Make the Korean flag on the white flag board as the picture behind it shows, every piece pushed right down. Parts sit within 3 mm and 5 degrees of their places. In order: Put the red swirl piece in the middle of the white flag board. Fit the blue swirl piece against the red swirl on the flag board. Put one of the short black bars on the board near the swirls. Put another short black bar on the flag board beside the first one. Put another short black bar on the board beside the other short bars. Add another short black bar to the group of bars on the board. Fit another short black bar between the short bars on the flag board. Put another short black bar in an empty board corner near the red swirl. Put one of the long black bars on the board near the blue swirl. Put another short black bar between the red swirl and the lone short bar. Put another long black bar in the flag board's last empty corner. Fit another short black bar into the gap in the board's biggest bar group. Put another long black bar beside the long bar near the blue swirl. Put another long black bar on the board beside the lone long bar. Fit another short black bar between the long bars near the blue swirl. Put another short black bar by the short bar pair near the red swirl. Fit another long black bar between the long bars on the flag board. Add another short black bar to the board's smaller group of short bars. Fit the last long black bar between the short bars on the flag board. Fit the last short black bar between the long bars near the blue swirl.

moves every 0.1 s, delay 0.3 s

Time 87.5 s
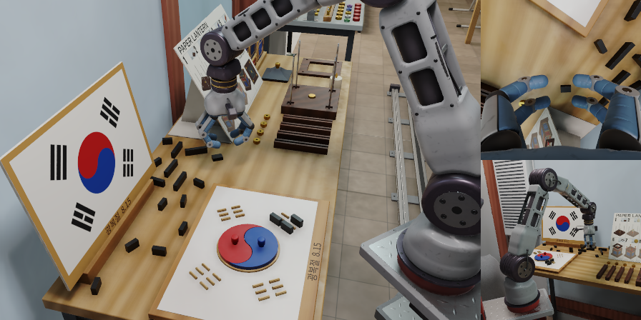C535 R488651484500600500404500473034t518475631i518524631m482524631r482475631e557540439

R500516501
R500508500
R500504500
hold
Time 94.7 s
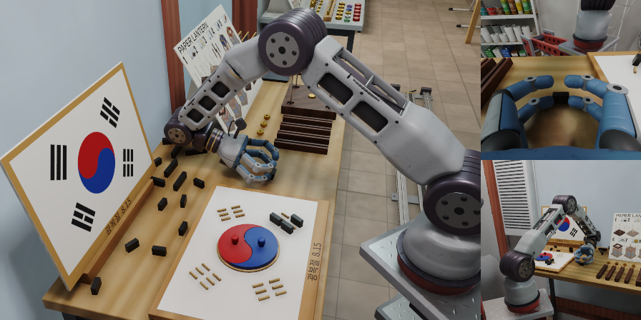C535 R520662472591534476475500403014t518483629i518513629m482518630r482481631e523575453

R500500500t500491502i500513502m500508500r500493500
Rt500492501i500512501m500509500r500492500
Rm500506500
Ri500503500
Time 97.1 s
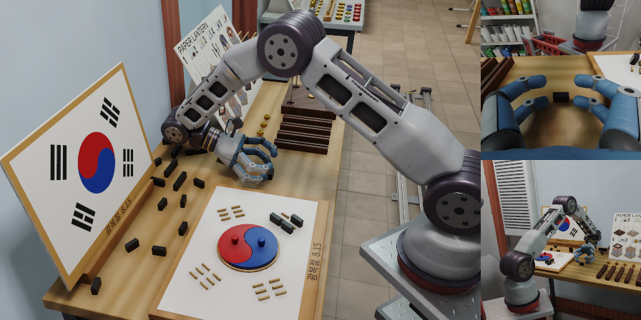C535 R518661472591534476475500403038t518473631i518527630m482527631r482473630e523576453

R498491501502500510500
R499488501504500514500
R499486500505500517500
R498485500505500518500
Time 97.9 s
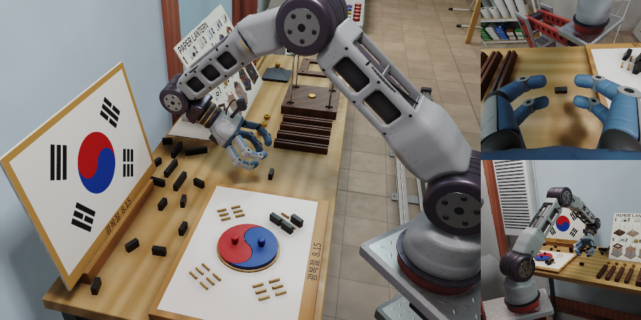C535 R513653474578559480475500403038t518473631i518527630m482527631r482473630e532562449

R500496500501500505500
hold
R500500500
hold
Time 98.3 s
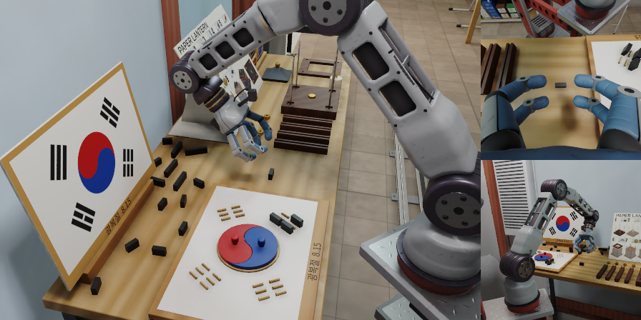C535 R512649474566573483475500403038t518473631i518527630m482527631r482473630e541552445

Rt500504500i500498500m500498500r500502500
R500499500t500507500i500495500m500495500r500505500
R500498500i500492500m500492500r500508500
R501495501i500495500m500495500r500505500
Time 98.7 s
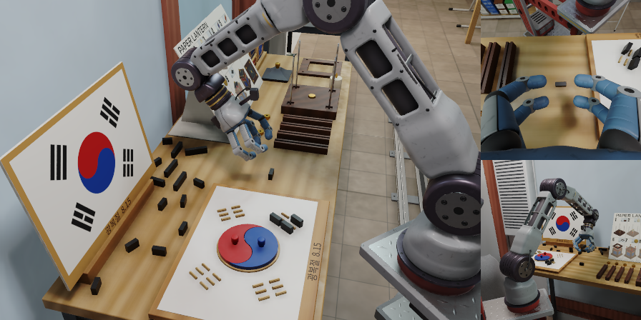C535 R512648474565574483475500403038t518473631i518527630m482527631r482473630e542551445

R502492501501502500500i500495500m500495500r500505500
R506492503502509504500t500501500i500496500m500495500r500505500
R509494505503518508500t500502500
R512497507504525511500t500503500
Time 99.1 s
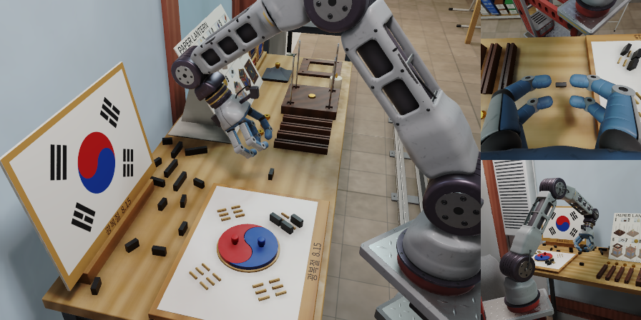C535 R513647474565574483475500403024t518480631i518520630m482520630r482480630e542551445

R511503506506529512500t500500499
R509507504509531512500t500502498i500495498m500495498r500505498
R507510502510531511500t500502500i500499500m500500501r500500501
R506511502511531510500t500502500i500498499m500498499r500502499
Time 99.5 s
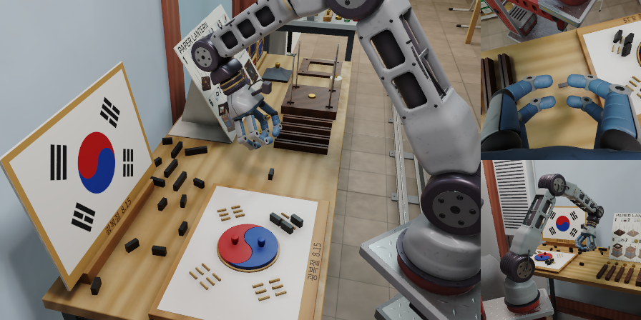C535 R516645476548583471448500414019t518482631i518517630m482516630r482484630e550546446

R504512501512531508500t500501501i500502501m500502501r500498501
R503512500514531507500
R503512500515531506500
R503512499515531504500
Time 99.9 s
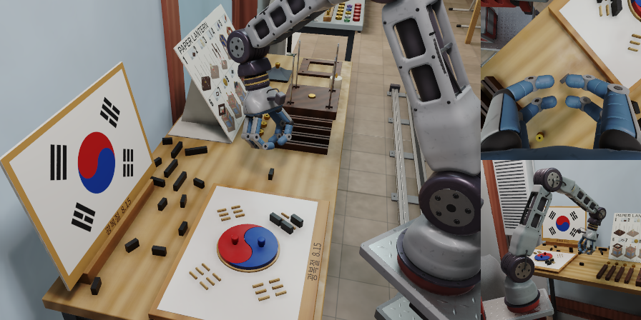C535 R518650477520593469415500447015t518484630i518514630m482514630r482486630e563539445

R502513499514531502500
R501512499514529501500
R500512499513526500500
R500511498509517499500
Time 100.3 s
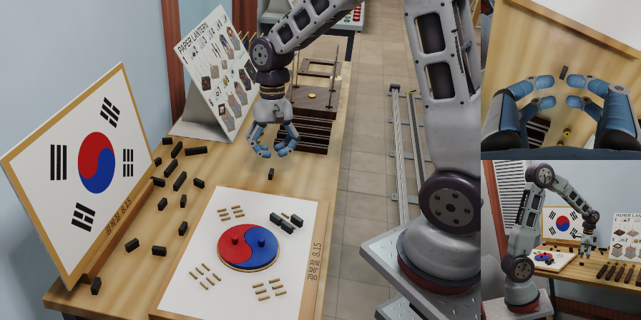C535 R519656477502599484400501491016t518484631i518516630m482515631r482485631e571534439

R500510499504509499500
R500507500
R500505500
R500503500
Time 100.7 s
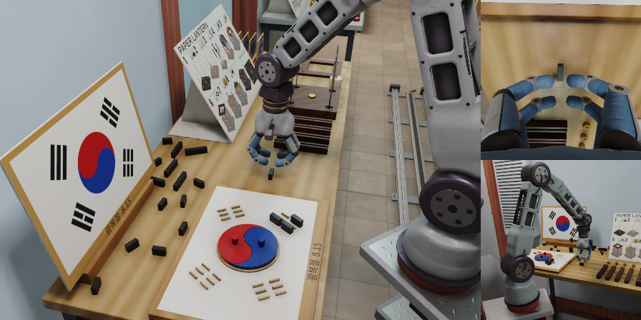C535 R519661477500600499403500522016t518484631i518516630m482515631r482484631e573532435

hold
hold
hold
hold
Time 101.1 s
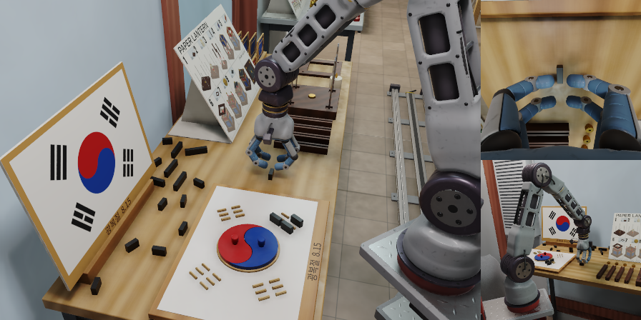C535 R519663477500600500403500524016t518484631i518516630m482515631r482484631e571533435

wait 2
R501504500500501500500
R502508499t500502500i500499500m500498500r500502500
R501508499500501500500t500505500i500495500m500495500r500505500
R500505500t500505500
Rt500504500i500495500m500495500r500505500
Rt500503500i500495500m500495500r500505500
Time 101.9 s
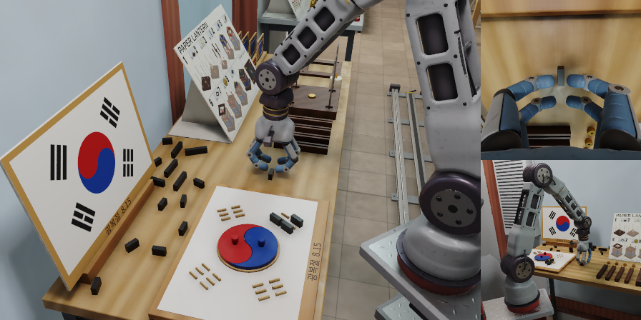C535 R519665477500600500403500525015t518485631i518516630m482515631r482485631e571533436

R500500500t500503500i500495500m500495500r500505500
Rt500499500i500501500m500495500r500505500
Rt500500499i500498499m500499499r500501499
Rt500503498i500495497m500497497r500503497
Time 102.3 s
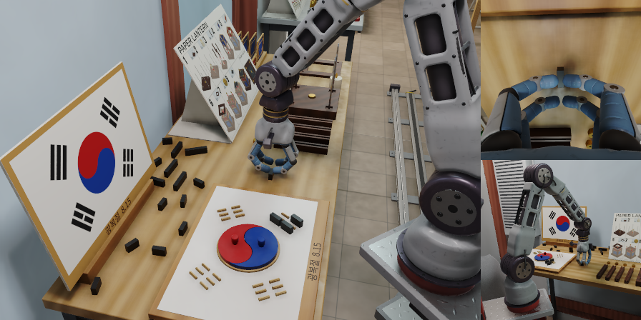C535 R519666477500600500403500525005t518489631i518511631m482509631r482491631e570534437

Rt500503498i500494497m500496497r500504497
R500500500t500504498i500494497
R500497500m500496498r500504498
R500493499500499500500
R500483493500494500500
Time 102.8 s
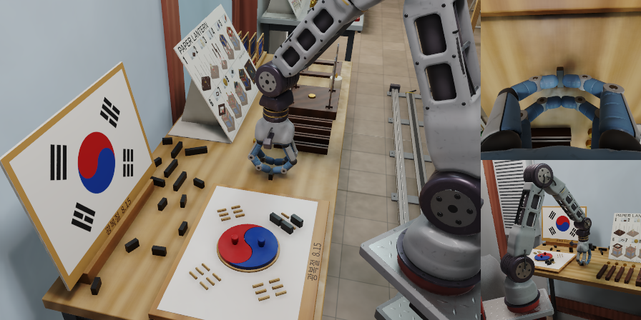C535 R519666477500600500403500525005t518489630i518510631m482506630r482493630e570534437

R500476485500488500500
R500477472500479500500
R500483461500471500500
R501489455500468500500
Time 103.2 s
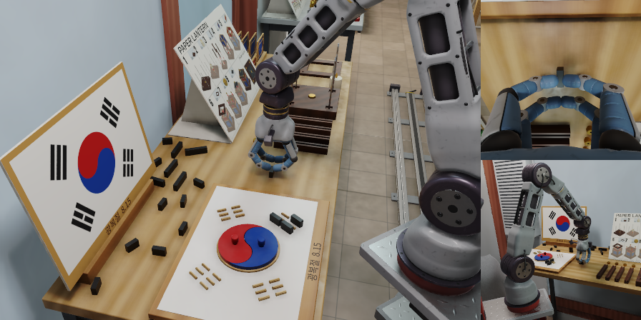C535 R519662476500600500402500522005t518490630i518510631m482506630r482494630e572533435

R501495453500468500500
R501499453499468500500
R501501455499469500500
R501503459499473500500
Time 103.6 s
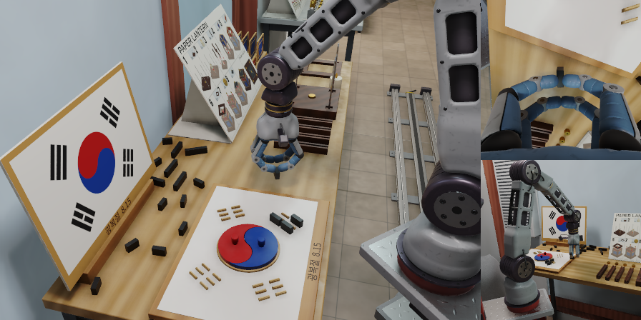C535 R519654461500600501401500484005t518490630i518510631m482506630r482494630e580529424

R501505465499479500500
R501507475499488500500
R500508485500495500500
R500507493
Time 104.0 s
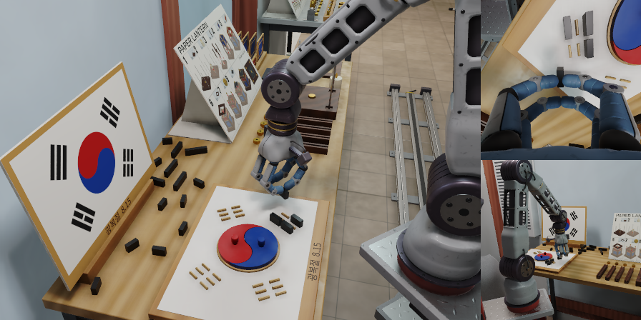C535 R519654442500600501418500443005t518490630i518510631m482506630r482494630e585527417

R500504498499500500500
hold
hold
hold
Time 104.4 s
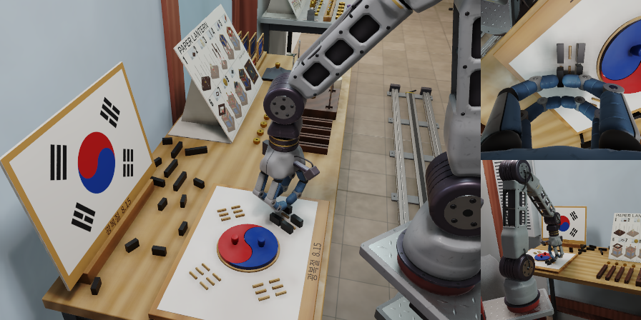C535 R520657434500600501426501433005t518490630i518510631m482506630r482494630e584527416

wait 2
R500501500
R500504500
R500506500
R500506500
